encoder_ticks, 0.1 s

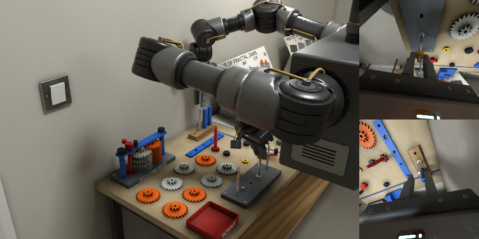R joints 103 13 -119 68 -71 21 -114, 632 -185 946, 0 0 -100, 98 -18 0, 25. L joints 97 3 -112 131 -44 -17 -75, 285 -45 905, -11 -42 -90, 96 -26 0, 19. Torso joints 731. Base. Camera -152 867 1487, 59 -69 -42, -77 -64 -2
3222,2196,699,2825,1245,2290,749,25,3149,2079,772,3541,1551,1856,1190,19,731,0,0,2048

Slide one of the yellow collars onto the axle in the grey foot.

3223,2196,699,2826,1244,2291,749,25,3089,2077,731,3507,1570,1814,1130,0,729,0,0,2048
